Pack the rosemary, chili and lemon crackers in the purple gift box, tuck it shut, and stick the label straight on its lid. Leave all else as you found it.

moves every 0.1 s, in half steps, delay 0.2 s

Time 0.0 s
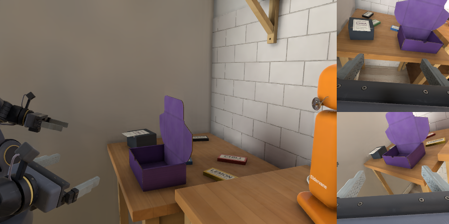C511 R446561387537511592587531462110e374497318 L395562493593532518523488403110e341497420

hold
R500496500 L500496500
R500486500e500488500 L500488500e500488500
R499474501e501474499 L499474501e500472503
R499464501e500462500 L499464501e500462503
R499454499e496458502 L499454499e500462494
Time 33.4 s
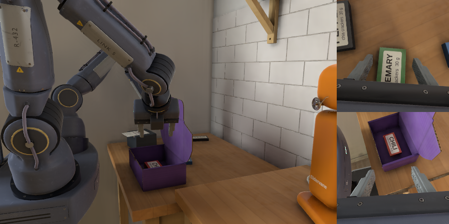C511 R490551423494574567600500509070e440455359 L514599550559580489481500402077e445485535

hold
L499498499500500500473
hold
hold
hold
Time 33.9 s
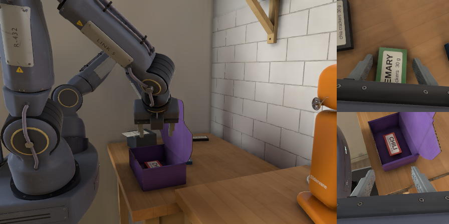C511 R490551423494574567600500509070e440455359 L515600550559580489482500402077e445486536

hold
hold
hold
hold
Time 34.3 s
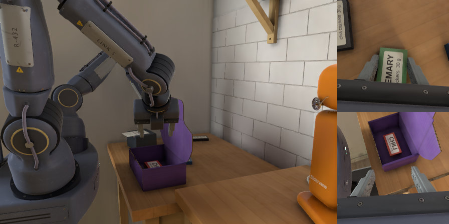C511 R490551423494574567600500509070e440455359 L515600550559580489482500402054e445486536

L499494499501500499495
L499476499
L497456500500500500500
L499446499
L499450499
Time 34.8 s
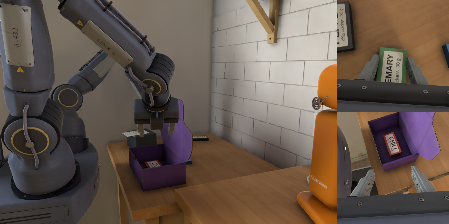C511 R490551423494574567600500509070e440455359 L515597550559580489482500402053e444485535

L499468499
hold
hold
hold
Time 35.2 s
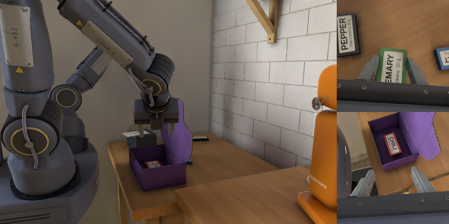C511 R490551423494574567600500509070e440455359 L515589550559580489482500402053e442478530

L494476492500506500505
L487452482500512500500
L468432470500520500500
L448424465500526500500
L425432460500530500500
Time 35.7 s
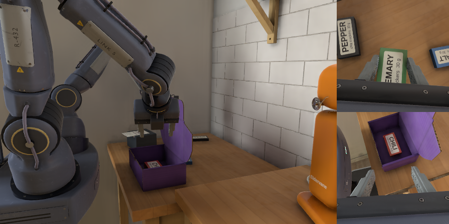C511 R491551423494574567600500509070e440455359 L513584548559580487478500403053e440475528

L408450455500530500500
L405472449499528501500
L407484441499528501500
L414494428499528501500
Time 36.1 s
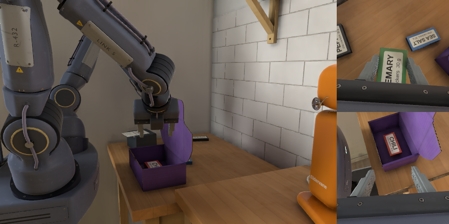C511 R490551423494574567600500509070e440455359 L498570540555580475458501409053e426464522

L424500415499528501500
L441504402500530500500
L462508394500530500500
L481510389500528500500
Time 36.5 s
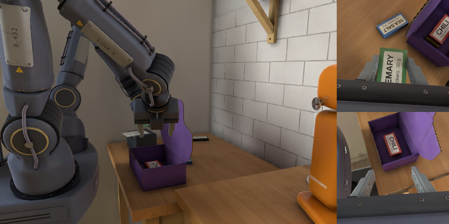C511 R490551423494574567600500509070e440455359 L480568525548580464440500420053e413459518

L498510391500526500500
L513510392499528501500
L522510395499528501500
L530508397499528499500
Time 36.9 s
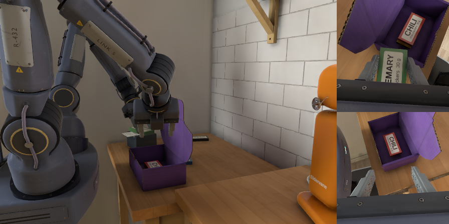C511 R490551423494574567600500509070e440455360 L475571501540580455425500434053e411457516

L535506398499528499500
L539506400500528500500
L539514402500526500500
L527544430500518497500
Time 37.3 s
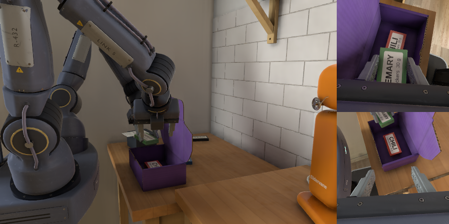C511 R491551423494574567600500509070e440455360 L482573478528580447412499452053e424459514

L516572457499510499500
L507568484499504499500
L501552499
L499534504
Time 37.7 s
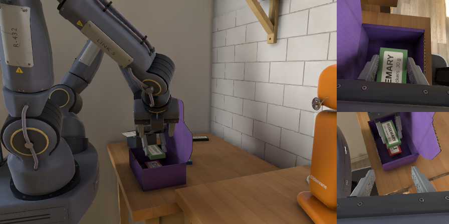C511 R491551423494574567600500509070e440455359 L488582461520580443406500466053e442467512

L497524503500498500517
L499514501
L497504500500500500500
L497498500
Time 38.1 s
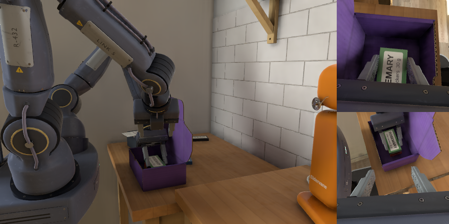C511 R490551423494574567600500509070e440455359 L488592461520580443406500466053e450475518

hold
hold
hold
hold
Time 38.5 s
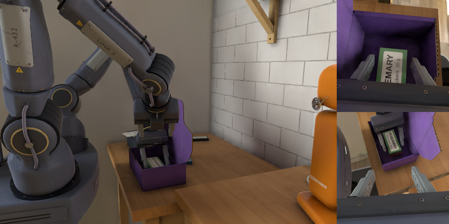C511 R490551423494574567600500509070e440455359 L488592461520580443406500466070e450475518

L497486500
L496470499
L490446496
L484428496500502500500
L470424497500508500500
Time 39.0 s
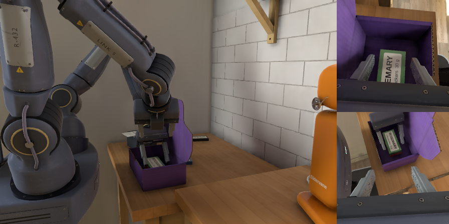C511 R491551423494574567600500509070e440455359 L488587461520580443406500466070e448472516

L458430501500516500500
L448444506500524500500
L441452513500530500500
L444458522500532500500
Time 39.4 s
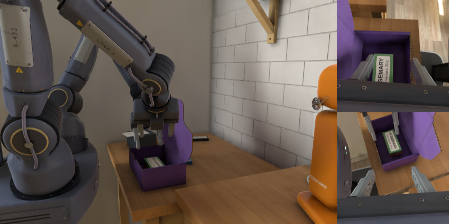C511 R490551423494574567600500509070e440455359 L479570461514580441403500477070e429459509

L454464528500530500500
L468476525500522500500
L479490516500514503500
L490496507
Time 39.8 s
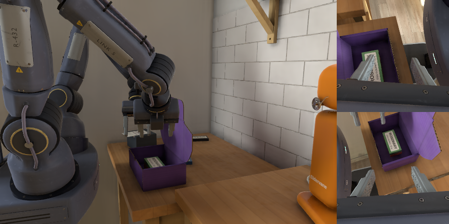C511 R490551423494574567600500509070e440455360 L470563467502580440400501497070e418456510

L496498502500502500500
hold
hold
B499500500
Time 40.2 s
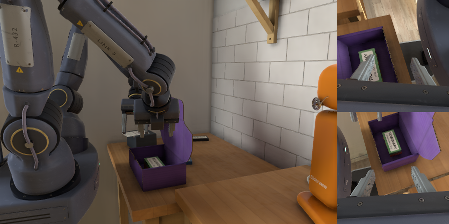C511 R491551423494574567600500509070e440455360 L469562468500580440400500500070e418456510

B493499501
B481497504
B467494507
B455492509
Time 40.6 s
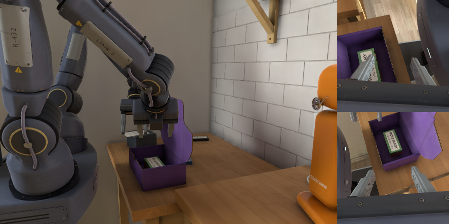C511 R489551423494574567600500509070e439455359 L467562467500580440400499500070e417456510

B447491510
B442490511
B443490512
B444490512
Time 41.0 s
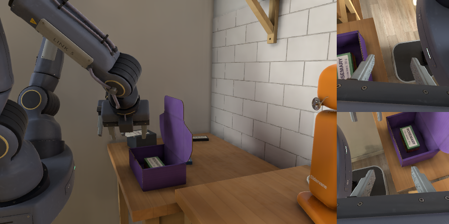C511 R466550415492574566599500512070e418455350 L443562459502580440400500497070e391456500

B452491509
B460493507
B472495506
B487498503
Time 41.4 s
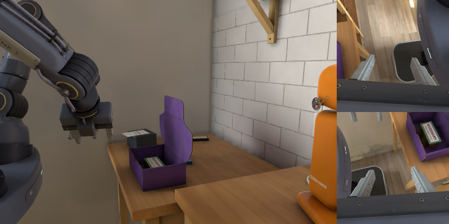C511 R446551408490574566599500515070e401455342 L422562451504580440400500494070e369456491

hold
hold
hold
hold
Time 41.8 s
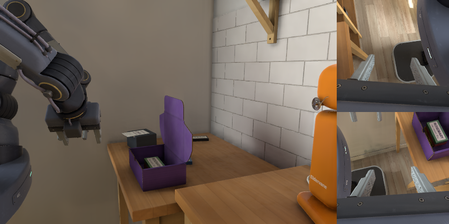C511 R444551407490574566599500516070e398455341 L419562450504580440400500493070e365456489

R513498504500498500496 L507494510500498500497
R536498512500498500487 L523492525
R566500518500496500500 L544486547500496500500
R587498524501494499477 L560480562501492499500
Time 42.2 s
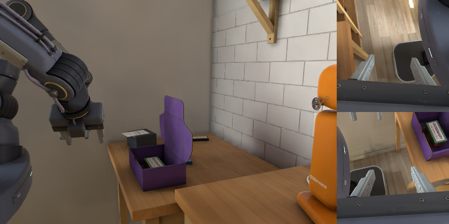C511 R448551409489574566599500517070e402456342 L422561453504580440400500492070e366457490

R597498528501494499500 L567478568503492500500
R600498528500494500483 L570476571503492500478
R600500528501492501500 L570474571500492500500
R599500529503492500494 L569472570500490500485
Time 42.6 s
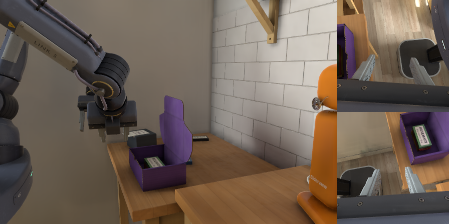C511 R466551414486574566598500521040e415459348 L434557466507580441401500488060e371458491

R597500531501494499500 L569472570501490499500
R599500532501494499500 L569472570501492499494
R600502533501494499500 L570474571501492499500
R599504535501494499500 L570478571503492500500
